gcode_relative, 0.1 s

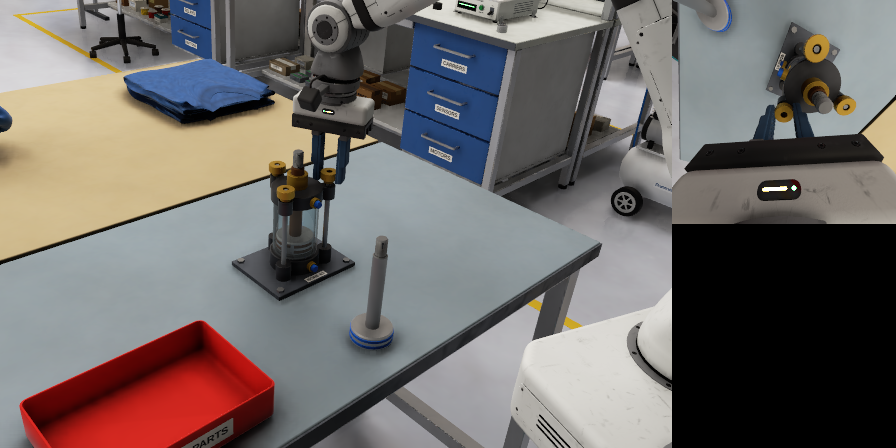R 509 315 167, 0 0 -100, 68 74 0, 25. Camera -327 716 611, 77 -39 -50, -41 -91 7

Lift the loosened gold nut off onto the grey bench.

G91 G1 X0.0 Y0.0 Z0.0 A-0.1 B0.0 C13.1 S0.4
